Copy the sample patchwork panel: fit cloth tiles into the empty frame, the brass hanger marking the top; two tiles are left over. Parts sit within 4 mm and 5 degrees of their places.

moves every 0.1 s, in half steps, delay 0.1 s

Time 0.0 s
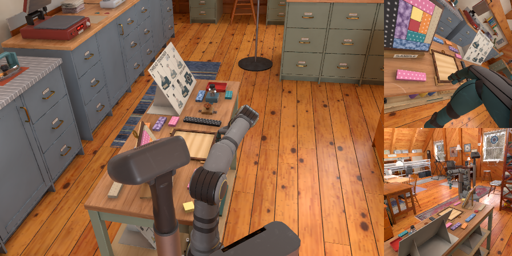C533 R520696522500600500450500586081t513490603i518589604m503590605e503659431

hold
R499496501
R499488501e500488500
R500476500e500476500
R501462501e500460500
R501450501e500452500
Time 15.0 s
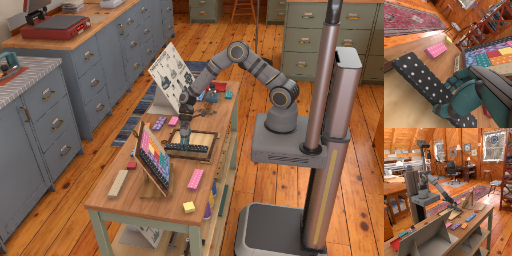C533 R480737581499600493477493403035t513515604i518562605m503562605e540638613

R500500500
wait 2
R501502501500498503500
R501504501
R501508501498498504500
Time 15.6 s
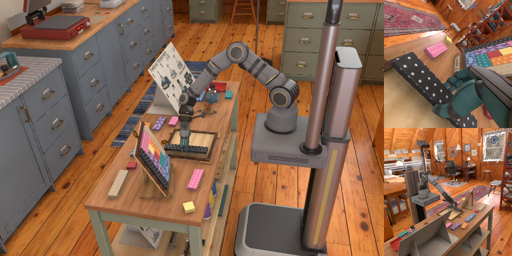C533 R480737580498600493478493403035t513515604i518562605m503562605e540638613

R501508501
R501512501
R500516500e492508497
R500520500
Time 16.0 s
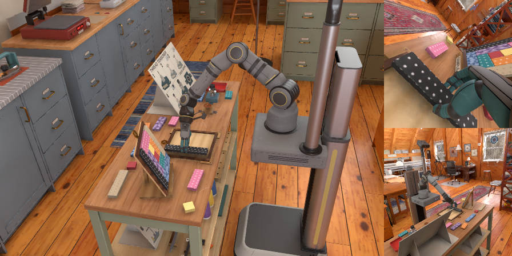C533 R480739580496600492479492403035t513515604i518562605m503562605e540639614

R499522499
R500516497
R499508496
hold
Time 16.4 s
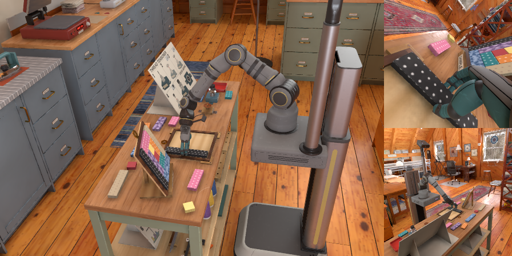C533 R480743580496600492479491403035t513515604i518562605m503562605e538641614

hold
R500500500
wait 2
R500500500t501507499i500496499m500497499
Rt500501500i500500501m500500501
Rt500499500i500501500m500501500
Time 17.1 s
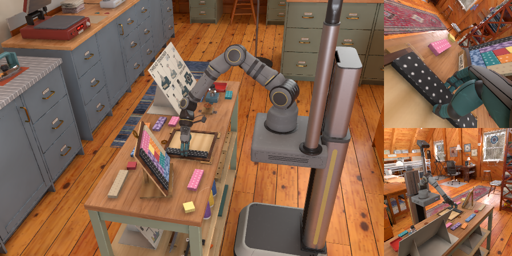C533 R480743580496600492479492403035t513514604i518562605m503562605e538642614

Rt500499500i500502500m500502500
R501498501t500498500i500502499m500502499
R501496501t500498500i500503500m500503500
Rt500492500i500508500m500509500
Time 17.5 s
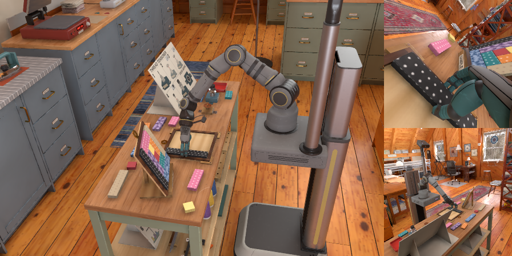C533 R480743580496600492479492403039t513513604i518564605m503564605e538642614

R500494500t500488500i500512500m500513500
R500482500500502500500t500491500
R499470501501506499500
R494456503501516499500
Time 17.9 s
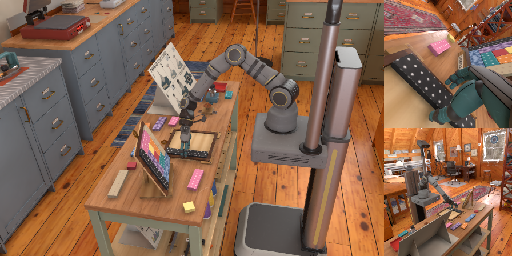C533 R480742580496600492478492403060t513503605i518575605m503576605e538641614

R486450505501528499500
R471450510501538499500
R457458515501544499500
R444474519501546499500
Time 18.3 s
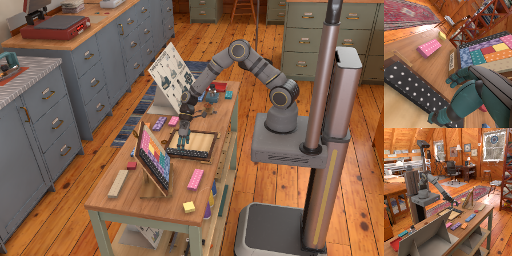C533 R478734580496600494465493407064t513501604i518577605m503578605e542635612

R435486522501548499500
R431494523501548499500
R431498523501548499500
R431498523503548500500
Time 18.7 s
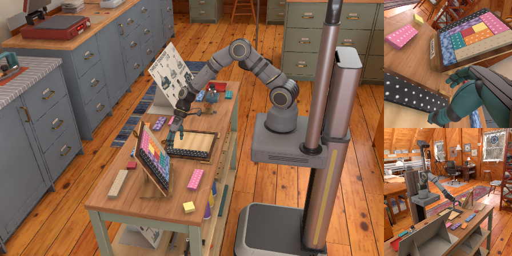C533 R467731584496600496441494420064t513501604i518577605m503578605e542634609

R431500523503548500500
R431498523501548499500
R431498523501548499500
R433498521501548499500
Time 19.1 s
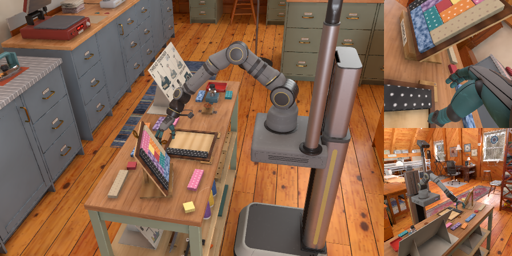C533 R456731588496600498421496439064t513501604i518577605m503578605e538637606

R433500521501548499500
R431500523501548499500
R431502523501548499500
R431504523501548499500
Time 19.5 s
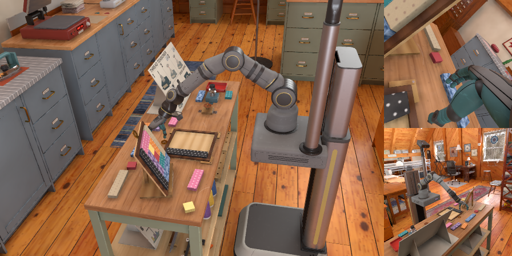C533 R444731592498600499407498464064t513501604i518577605m503578605e533640598

R431508523501548499500
R433514521501548499500
R437520520500546500500
R444524516500544500500
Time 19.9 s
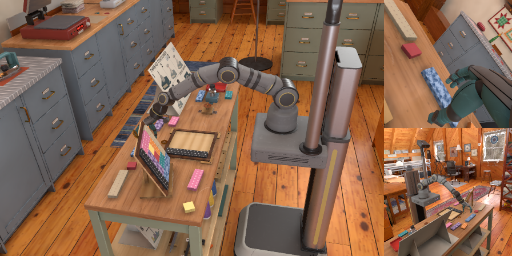C533 R433732596499600500400499492064t513501604i518577605m503578605e527649588

R454528515500538500500
R466526510501530499500
R477522508501522499500
R487514504
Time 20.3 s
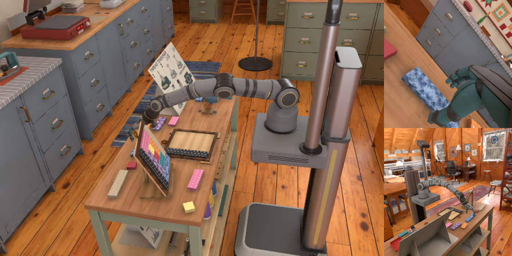C533 R424737598500600500401500515064t513501604i518577605m503578605e523663582

hold
hold
hold
hold
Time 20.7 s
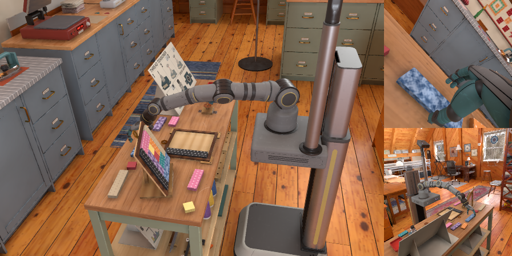C533 R422739599500600500402500520064t513501604i518577605m503578605e522668582

hold
hold
R500498503
hold
R501498504
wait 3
